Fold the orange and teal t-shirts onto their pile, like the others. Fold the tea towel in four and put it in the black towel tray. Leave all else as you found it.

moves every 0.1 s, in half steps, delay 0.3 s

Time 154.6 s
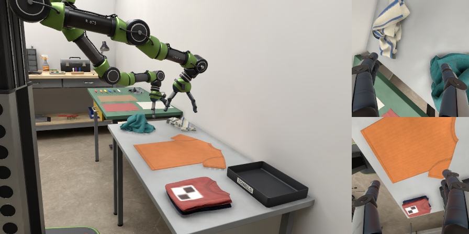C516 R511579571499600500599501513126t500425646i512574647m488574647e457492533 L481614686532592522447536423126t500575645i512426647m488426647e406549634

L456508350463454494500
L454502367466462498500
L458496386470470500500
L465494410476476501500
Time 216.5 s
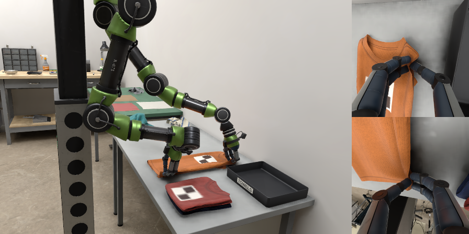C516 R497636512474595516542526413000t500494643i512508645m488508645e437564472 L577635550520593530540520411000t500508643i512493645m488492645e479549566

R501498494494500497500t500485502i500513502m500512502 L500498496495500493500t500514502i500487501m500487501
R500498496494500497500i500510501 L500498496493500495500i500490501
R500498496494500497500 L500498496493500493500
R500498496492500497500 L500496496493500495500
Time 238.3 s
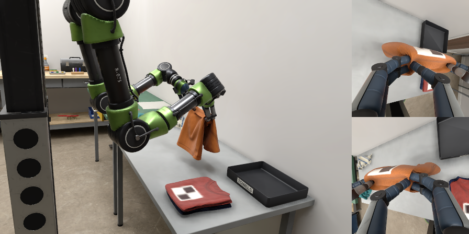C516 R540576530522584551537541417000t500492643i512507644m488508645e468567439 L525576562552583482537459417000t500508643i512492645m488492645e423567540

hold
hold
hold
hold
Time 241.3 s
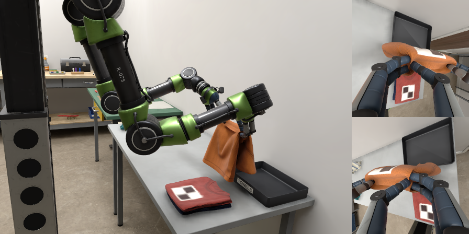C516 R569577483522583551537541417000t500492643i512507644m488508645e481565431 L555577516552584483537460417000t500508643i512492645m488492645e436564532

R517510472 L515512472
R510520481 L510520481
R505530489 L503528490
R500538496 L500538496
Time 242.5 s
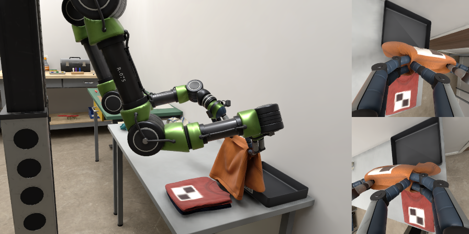C516 R574589473522583551537541417000t500492643i512507644m488508645e483564428 L559589506552583483537459417000t500508643i512492645m488492645e439564529

R451502482502502496500 L451504480502498496500
R451504482502502496500 L453504479502498496500
R451504482502502496500 L451504480502498496500
R449506480502502496500 L447506480502498496500
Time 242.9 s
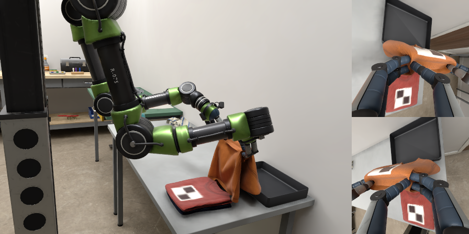C516 R567590470525582551537541416000t500492643i512507644m488508645e475566428 L553590503554582484537459417000t500508643i512492645m488492645e431566528

R445508478503502496500 L445508478501498494500
R445510476503502494500 L443510477503498494500
R443510477 L443512477
R443512477501502494500 L443512475503498496500
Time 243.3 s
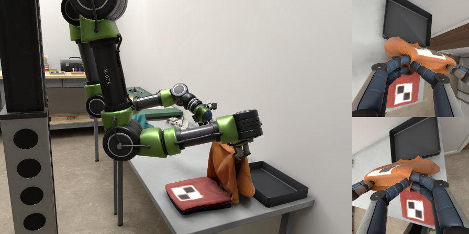C516 R560591467527581551537541416000t500492643i512507644m488508645e467568427 L545591500556581485537459417000t500508643i512492645m488492645e423568527

R445510476502502496500 L447510478502498496500
R460508483 L460508483502498496500
R475504491 L475504491
hold
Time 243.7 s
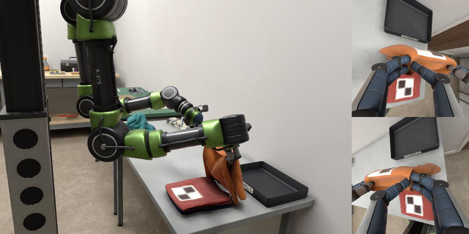C516 R551593463530580552537541417000t500492643i512507644m488508645e457569427 L537593496559580487537460416000t500508643i512492645m488492645e414569528

hold
hold
hold
hold
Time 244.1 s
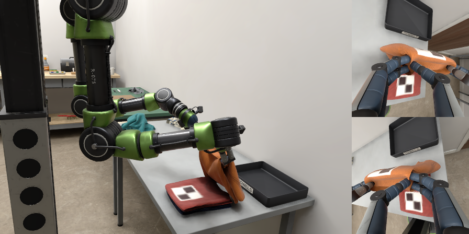C516 R548594462531579552537541417000t500492643i512507644m488508645e452569428 L533594494560579488537459417000t500508643i512492645m488492645e409569528

hold
R498498500500500498500
R498498500 L496498502
hold
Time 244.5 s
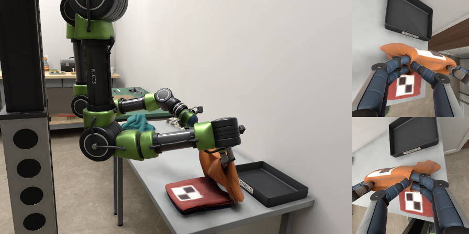C516 R548594462531579552537541417000t500492643i512507644m488508645e452569428 L533594494560579488537459417000t500508643i512492645m488492645e409569528

hold
hold
hold
hold
R498498502 L498498502 B499499500
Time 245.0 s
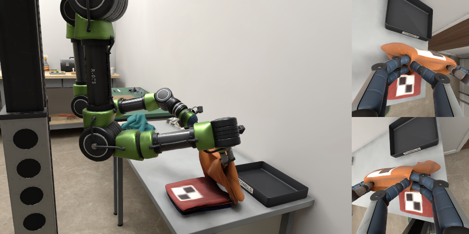C516 R548594462531579552537540417000t500492643i512507644m488508645e452569428 L533594495560579488537459416000t500508643i512492645m488492645e408569528

R499498506 L499498506 B498497500
R499498510 L499498510 B497496500
R500498514 L500498514 B497495500
R500498518 L500498518 B496494500
R503498522 L503500524 B494492500
R503498526 L503500528 B493491500
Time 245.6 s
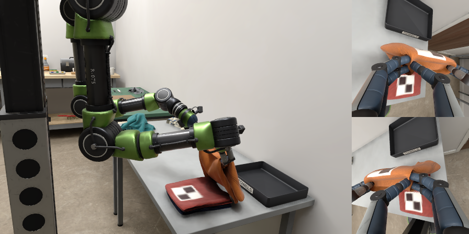C516 R547594462531579552537540416000t500492643i512507644m488508645e451569427 L533594494560579488537459417000t500508643i512492645m488492645e408569527

R503498528 L504498530 B493490500
R502498532 L502498532 B493489500
R504500536 L504498536 B492488500
R505498540 L504498538 B491487500
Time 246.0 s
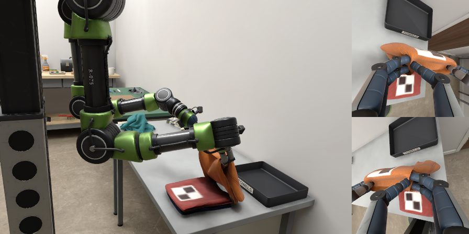C516 R547594461531579552537540416000t500492643i512507644m488508645e451569423 L533594494560579488537459417000t500508643i512492645m488492645e408569523

R505498542 L505498542 B491487500
R505498542 L505498542 B491487500
R505498544 L505498546 B491486499
R505498546 L505498546 B490485499
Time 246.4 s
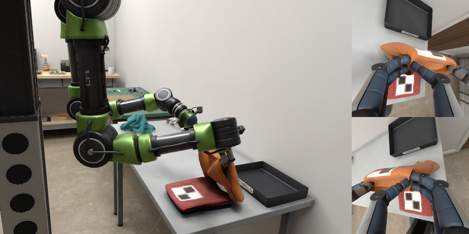C516 R547594461531579552537540416000t500492643i512507644m488508645e451569417 L533594494560579488537459417000t500508643i512492645m488492645e407569518

R507498545 L505498546 B490485500
R507498543 L505500546 B490486500
R505498544 L505500546 B490486500
R503498546 L506500548500498500500 B490486500
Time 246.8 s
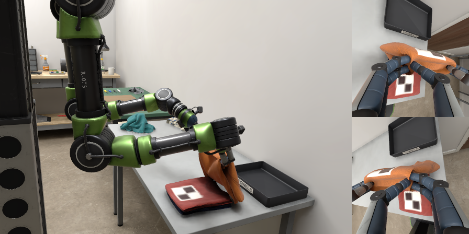C516 R547594461531579552537540416000t500492643i512507644m488508645e451569410 L533594493560579488537459416000t500508643i512492645m488492645e407569511

R505498546 L505498546 B490486500
R505498544 L505498542 B491487500
R505498540 L507498539 B491488500
R504498538 L504498538 B492489500
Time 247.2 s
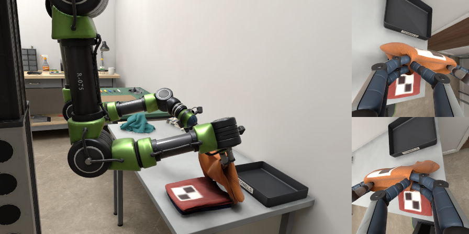C516 R547594460531579552537540416000t500492643i512507644m488508645e452569404 L533594493560579488537459417000t500508643i512492645m488492645e408569505

R504498536 L504498538 B493489500
R504498534 L502498534 B494490500
R504498530 L504498530 B494491500
R503498526 L503498526 B494493500
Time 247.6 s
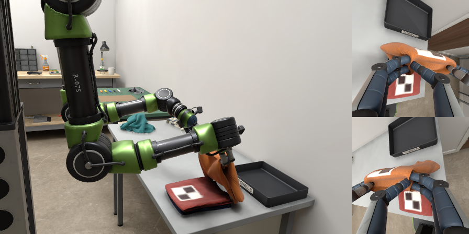C516 R547594461531579552537540416000t500492643i512507644m488508645e452569398 L533594493560579488538459417000t500508643i512492645m488492645e408569499

R501498522 L501498522 B495494500
R500498518 L500498520 B496495500
R500498514 L500500516 B498496500
B499497500
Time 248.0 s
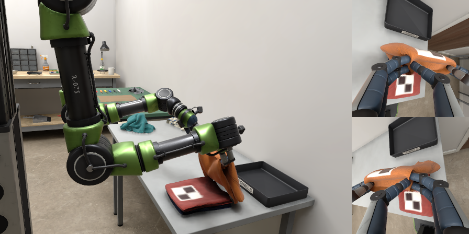C516 R547594461531579552537540416000t500492643i512507644m488508645e453569395 L533594494560579488538459417000t500508643i512492645m488492645e409569495

R499498506
L498498502
hold
R496498500
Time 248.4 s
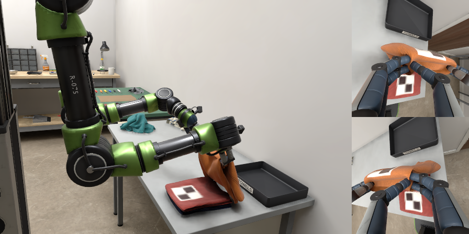C516 R547594462531579552537540416000t500492643i512507644m488508645e454569393 L533594494560579488538459417000t500508643i512492645m488492645e410569494

hold
hold
hold
hold
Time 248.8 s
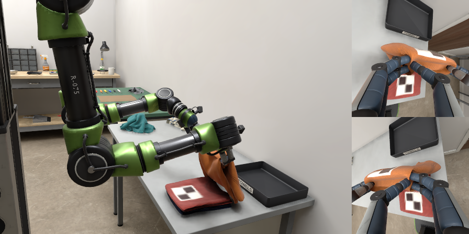C516 R547594462531579552537540416000t500492643i512507644m488508645e454569393 L533594495560579488538459417000t500508643i512492645m488492645e410569494

R483508492502502496500 L483508492502498496500
R466518484503504494500 L466518484503498494500
R451528476505504491500 L451528476505496491500
R445530474505506489500 L444530472505496489500
R442530473505506489500 L442532473505496489500
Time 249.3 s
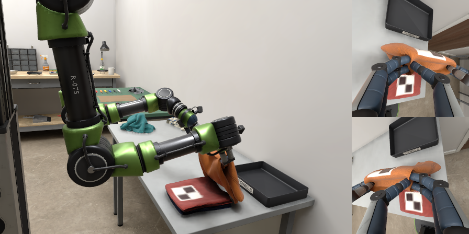C516 R547594462532579552537540416000t500492643i512507644m488508645e454569393 L533594494560579489538459417000t500508643i512492645m488492645e409569494

R447532474505506489500 L445532474505496487500
R451534476505504489500 L449534478505496489500
R455536479505504489500 L455536479505496489500
R457536481505504491500 L458536483503496492500
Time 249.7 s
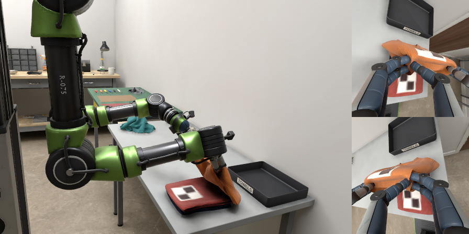C516 R540599458537576553537541416000t500492643i512507644m488508645e443569390 L525599491564576492537460417000t500508643i512492645m488492645e399569491

R460538483503504492500 L460538483503496492500
R460536483503504492500 L460538483503496492500
R460538483503504492500 L460538483503496492500
R460536483503504492500 L460536483503496492500
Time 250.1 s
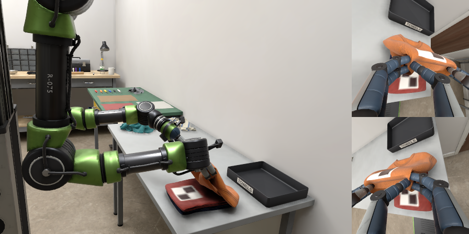C516 R533604455542573554537541417000t500492643i512507644m488508645e432568387 L518604487568573495537460416000t500508643i512492645m488492645e389569489

R460536483503504492500 L460536483503496492500
R462536484503504492500 L462534484503496492500
R466534486503504494500 L464534486503496494500
R468532486503504494500 L468534488503496494500
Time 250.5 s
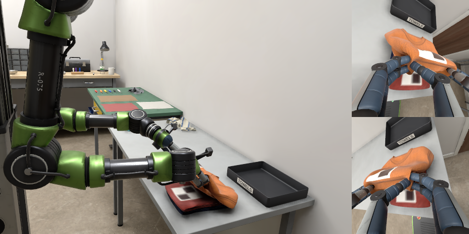C516 R527610452546570555537541417000t500492643i512507644m488508645e425567385 L512610485572570498537459417000t500508643i512492645m488492645e381568489

R470532485 L470534485
R470532485503502496500 L470532487503498494500
R470532487503502494500 L470532487503498496500
R470532487 L470532487503498494500
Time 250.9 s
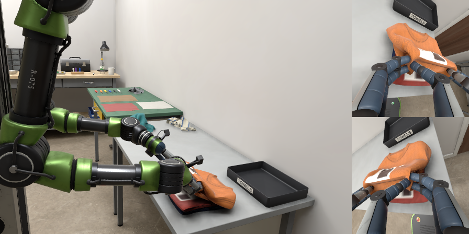C516 R522615450550567555537541416000t500492643i512507644m488508645e419565384 L507615483574567500537459417000t500508643i512492645m488492645e375566489

R470530487501504494500 L472530487
R479522490 L477524491502498496500
hold
hold
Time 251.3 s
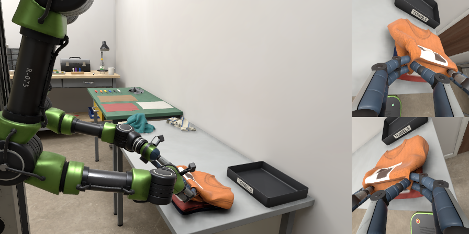C516 R517620448553565555537541417000t500492643i512507644m488508645e415564383 L503620481576565502537460416000t500508643i512492645m488492645e372565490

hold
hold
hold
hold
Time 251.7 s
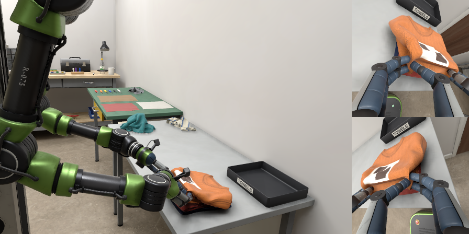C516 R515623447555563555537540416000t500492643i512507645m488508645e413563383 L500623480577563503537459416000t500508643i512492645m488492645e370565490

hold
R500500500 L502498498
R502500500
hold
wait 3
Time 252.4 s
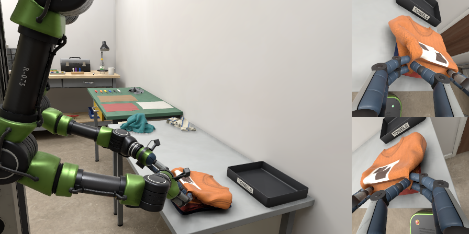C516 R515623447555564555537540416000t500492643i512507645m488508645e413563383 L501623479577563503537459416000t500508643i512492645m488492645e370565491

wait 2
R510486503500498502500 L511486505498500502500
R521472510498498504500 L523472509498502504500
R532458512499496506500 L534458514497502506500
R536454516497496506500 L536454518497504508500
R538452516497496508500 L536452518
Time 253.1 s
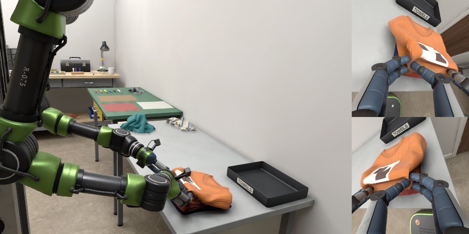C516 R516622447554564555537541416000t500492643i512507645m488508645e413564383 L501622480577564503537459417000t500508643i512492645m488492645e370565491

R538452518497496506500 L536452518497504508500
R540448517497496508500 L541450519497504508500
R545444519495496509500 L545444521497504510500
R549440520495496511500 L547442523495504511500
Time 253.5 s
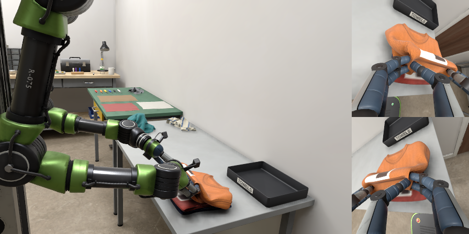C516 R521616450551567555537541417000t500492643i512507645m488508645e418565384 L507616482575567501537459417000t500508643i512492645m488492645e374566489

R549440520495494511500 L549440522495504511500
R549438522495494511500 L549440524495504511500
R549440520495494511500 L549438522495506511500
R551440522495496511500 L549438524495506511500
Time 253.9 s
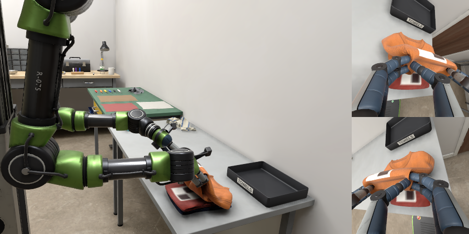C516 R528607453546570554537541416000t500492643i512507645m488508645e425567385 L514607485571570497537459417000t500508643i512492645m488492645e381568489

R551440522495496511500 L549440524495506511500
R553442524495496511500 L551442526495504511500
R553442524495494511500 L551444526495504511500
R553444524495494511500 L553444524495504511500
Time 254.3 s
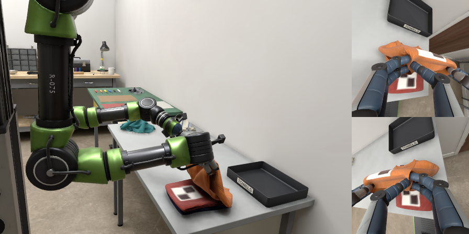C516 R536599456540574554537541416000t500492643i512507645m488508645e435569388 L522598489567574493537459417000t500508643i512492645m488492645e392569490

R553442522495494511500 L553444524495506511500
R549442520495496509500 L549442522497506510500
R545444519497496508500 L545442521497504508500
R540444517497496508500 L539442520497504508500
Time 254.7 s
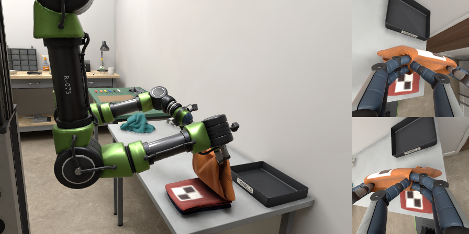C516 R544590460534578553537541417000t500492643i512507645m488508645e448569391 L530590492562578490537459417000t500508643i512492645m488492645e404569492

R538444518497496508500 L536444518497502506500
R536442518497496506500 L536442518497504506500
R536446518497498506500 L536446516497504506500
R526458513 L526458513
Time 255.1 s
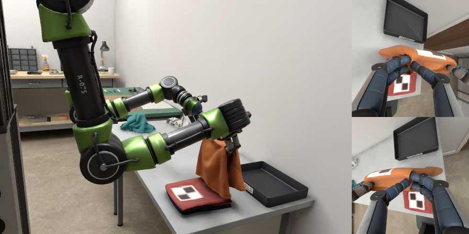C516 R552582463529580552537541416000t500492643i512507645m488508645e460568395 L537582496558580487537459417000t500508643i512492645m488492645e416568496

hold
hold
L498494500
hold
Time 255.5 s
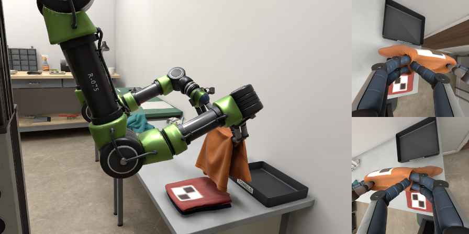C516 R557574466526582551537541416000t500492643i512507645m488508645e470566398 L542574498555582484537459416000t500508643i512492645m488492645e426565499

hold
hold
hold
hold
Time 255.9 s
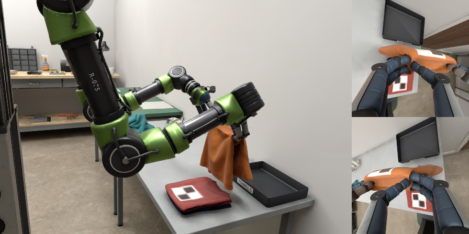C516 R557574466526582551537541416000t500492643i512507645m488508645e472565399 L543574498555582484537459416000t500508643i512492645m488492645e427565499

hold
hold
hold
hold
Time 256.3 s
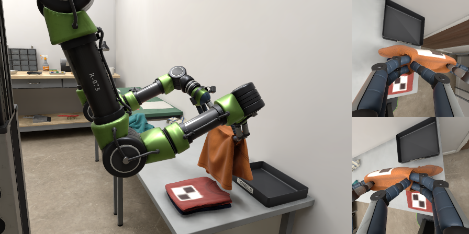C516 R557574466526582551537541416000t500492643i512507645m488508645e472565399 L543574498555582484537459417000t500508643i512492645m488492645e427565499

hold
hold
hold
hold
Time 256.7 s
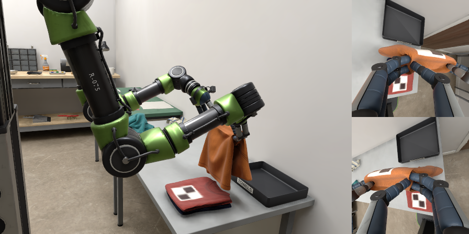C516 R557574466526582551537541416000t500492643i512507645m488508645e472565399 L543574498555582484537459416000t500508643i512492645m488492645e427565499

hold
B501501500
B504507500
B510517500
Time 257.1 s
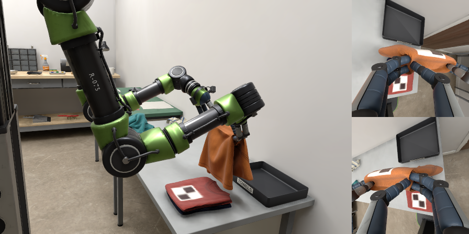C516 R557574466526582551537541416000t500492643i512507645m488508645e472565399 L543574498555582484537459416000t500508643i512492645m488492645e427565499

B516528500
B522537500
B526545500
B530552500
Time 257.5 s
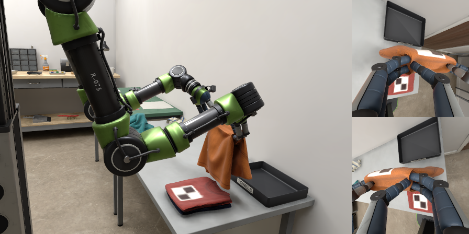C516 R558573469526582552537541417000t500492643i512507645m488508645e472565402 L543573502555582485537460416000t500508643i512492645m488492645e428565503

B533556500
B535559499
B535560499
B535560500
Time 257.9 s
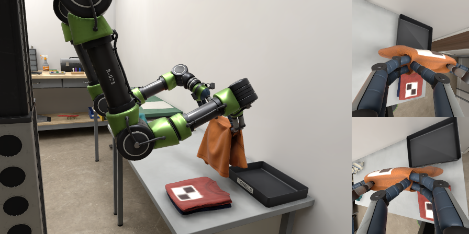C516 R560574493526582551537541416000t500492643i512507645m488508645e474565423 L546574526555582484537459417000t500508643i512492645m488492645e430565523

B533557500
B531553500
B527546500
B523538500
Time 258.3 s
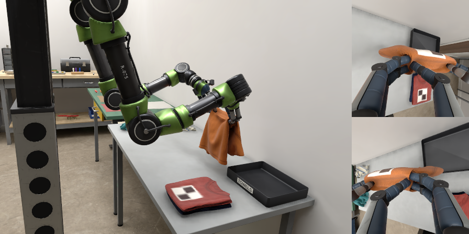C516 R563574521526582551536541416000t500492643i512507645m488508645e477565451 L549574554555582484537459416000t500508643i512492645m488492645e433565551

B517529500
B511520500
B505510500
hold
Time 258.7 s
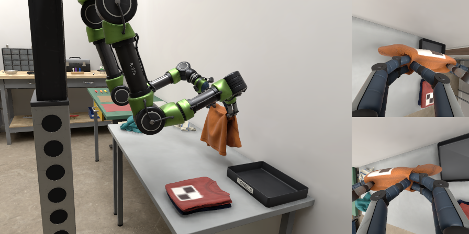C516 R566574543526582551536540416000t500492643i512507645m488508645e480565473 L551574575555582484537459417000t500508643i512492645m488492645e435565574

hold
hold
hold
hold
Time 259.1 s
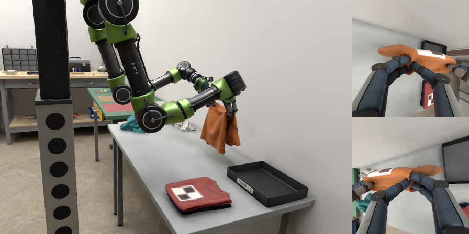C516 R566574546526582551536540416000t500492643i512507645m488508645e480565479 L551574579555582484537459416000t500508643i512492645m488492645e436565580

hold
hold
hold
hold
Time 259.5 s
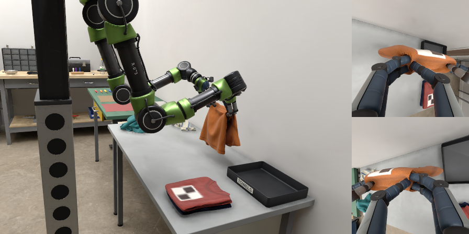C516 R566574546526582551536541416000t500492643i512507645m488508645e480565479 L552574579555582484537459416000t500508643i512492645m488492645e436565580

hold
hold
hold
hold
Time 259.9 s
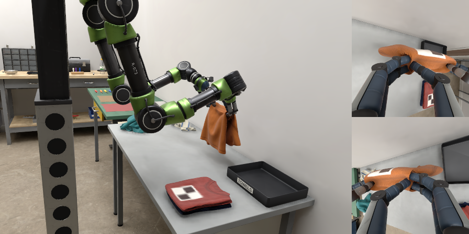C516 R566574546526582551536541416000t500492643i512507645m488508645e480565479 L551574579555582484537459416000t500508643i512492645m488492645e436565580

hold
hold
hold
hold
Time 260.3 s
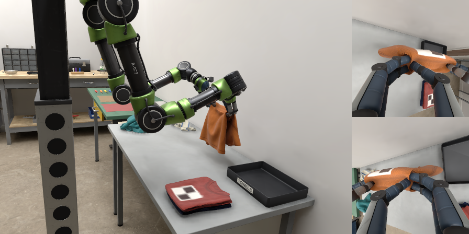C516 R566574546526582551536541416000t500492643i512507645m488508645e480565479 L552574579555582484537459416000t500508643i512492645m488492645e436565580

hold
hold
hold
hold
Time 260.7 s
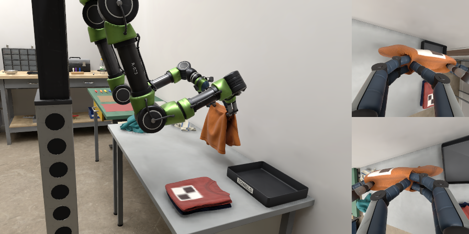C516 R566574546526582551536541416000t500492643i512507645m488508645e480565479 L551574579555582484537459416000t500508643i512492645m488492645e436565580

hold
hold
hold
hold
